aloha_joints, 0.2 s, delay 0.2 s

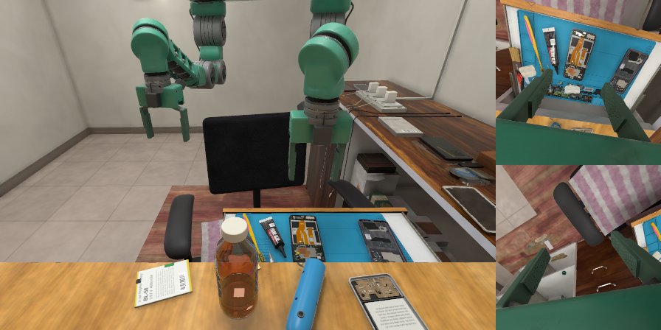R joints -6 6 76 35 108 162 114, 530 -181 961, 0 0 -100, 0 100 0, 104. L joints -1 44 28 40 120 148 130, 640 230 947, 0 0 -100, -17 98 0, 81. Torso joints 225. Base. Camera 1132 214 1243, -84 -22 -49, -25 97 -2
[-0.010, 0.772, 0.497, 0.695, 2.091, 2.579, 2.277, 0.78, -0.105, 0.103, 1.332, 0.616, 1.880, 2.825, 1.985, 1.00, 0.225, 0.000, 0.000, 0.000]

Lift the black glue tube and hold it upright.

[-0.013, 0.773, 0.493, 0.696, 2.095, 2.577, 2.284, 0.78, -0.100, 0.103, 1.336, 0.612, 1.878, 2.824, 1.980, 1.00, 0.225, -0.012, 0.052, 0.113]
